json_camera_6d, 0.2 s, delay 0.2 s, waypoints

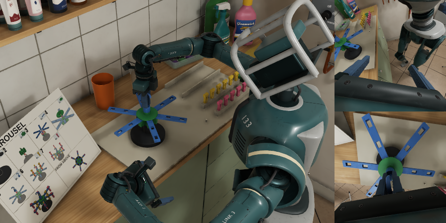R -79 -32 1487, 1 78 63, 40 -58 71, 13. L -23 211 1178, 53 8 84, 48 79 -38, 110. Base. Camera 1091, 0 -78 -63
{"right": {"position": [-0.079, -0.032, 1.487], "rotation": [-0.918, -0.240, 0.316, 0.396, -0.579, 0.713], "gripper": 0.013}, "left": {"position": [-0.023, 0.211, 1.178], "rotation": [0.697, -0.606, -0.383, 0.481, 0.792, -0.376], "gripper": 0.110}, "base": [0.000, 0.000, 0.000]}

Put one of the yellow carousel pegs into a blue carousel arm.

{"right": {"position": [-0.079, -0.032, 1.487], "rotation": [-0.912, -0.252, 0.323, 0.410, -0.574, 0.709], "gripper": 0.026}, "left": {"position": [-0.023, 0.211, 1.178], "rotation": [0.697, -0.606, -0.383, 0.481, 0.792, -0.376], "gripper": 0.110}, "base": [0.000, 0.000, 0.000]}
